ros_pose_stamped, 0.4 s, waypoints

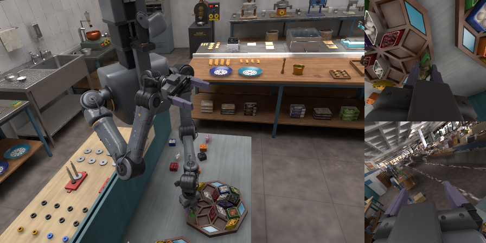R 502 -1 775, 95 30 -8, 27 -93 -26, 94. L 413 -18 90, 0 0 -100, -6 -100 0, 30. Base. Camera 1066 -426 1143, -71 44 -55, 57 81 -8
right_pose: {position: {x: 0.5016, y: -0.0007, z: 0.7755}, orientation: {x: -0.734, y: -0.015, z: -0.651, w: 0.192}}
right_gripper: {position: 0.0940}
left_pose: {position: {x: 0.4132, y: -0.0182, z: 0.0899}, orientation: {x: 0.999, y: -0.032, z: -0.001, w: 0.001}}
left_gripper: {position: 0.0304}
base: {forward: 0.0000, left: 0.0000, turn_left: 0.000}

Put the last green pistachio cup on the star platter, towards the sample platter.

right_pose: {position: {x: 0.5016, y: -0.0008, z: 0.7758}, orientation: {x: -0.734, y: -0.015, z: -0.651, w: 0.192}}
left_pose: {position: {x: 0.4146, y: -0.0180, z: 0.0714}, orientation: {x: 0.999, y: -0.032, z: -0.001, w: 0.001}}
left_gripper: {position: 0.0255}
